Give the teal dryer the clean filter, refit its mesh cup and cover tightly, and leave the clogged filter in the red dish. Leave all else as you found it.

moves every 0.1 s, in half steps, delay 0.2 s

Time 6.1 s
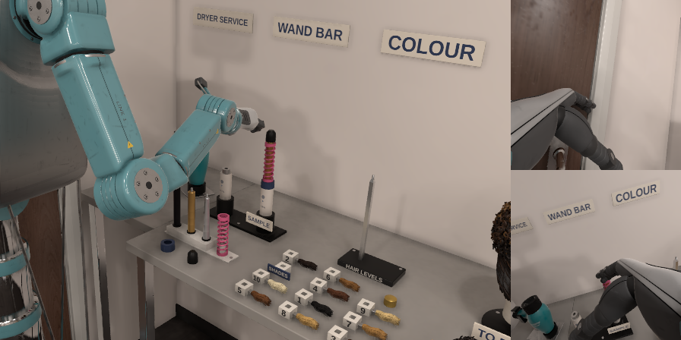C521 R492590554467555577591497542096t515488623i521606624m504606625e455585443 L369582607541547578567543439096t515512623i521394624m504394625e304589520

hold
R500494500 L500494500
R500482500e495486503 L500482500e500482500
R500464500e491470505 L500466500e500464500
R500452500e492460507 L500452500e502456499
R500448500e494460506 L500448500e503458501
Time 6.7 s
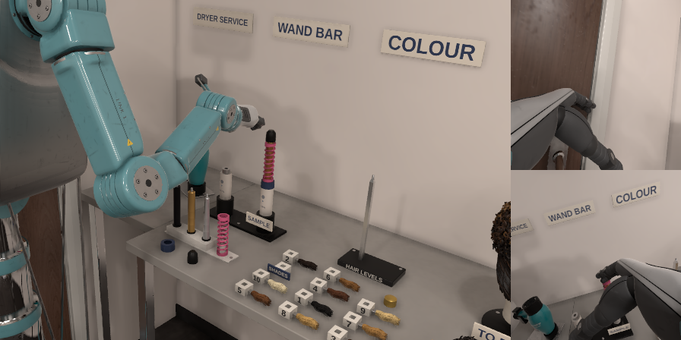C521 R492587554467555577591497542096t515488623i521606624m504606625e455584444 L369579607541547578567543439096t515512623i521394624m504394625e304588520

R500450500e496460505 L500450500e503458501
R500456500e495460503 L500456500e500458500
R500460500e495460503 L500460500e500458500
R500466500e492460502 L500464500e499458498
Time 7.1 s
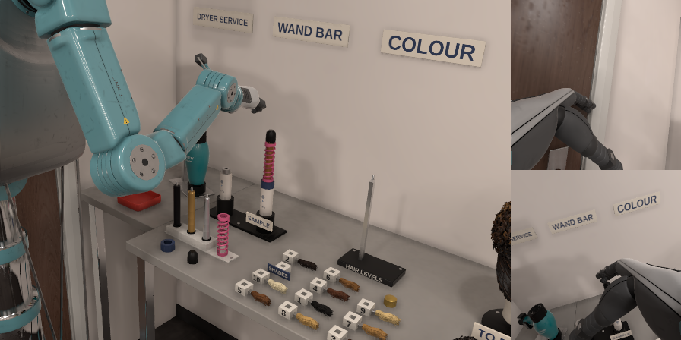C521 R492576554467555577591497542096t515488623i521606624m504606625e454575445 L369568607541547578567543439096t515512623i521394624m504394625e305579520

R500476500e491464501 L500474500e496460498
Re492482502
hold
hold
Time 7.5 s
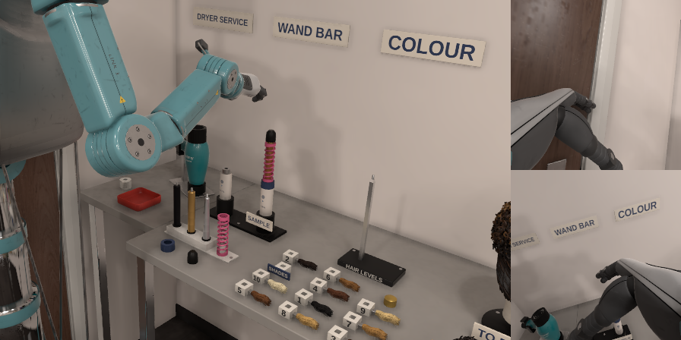C521 R492570554467555577591496542096t515488623i521606624m504606625e452566445 L369562607541547578567543439096t515512623i521394624m504394625e304569520

hold
hold
B500500499
B502498492
B505494481
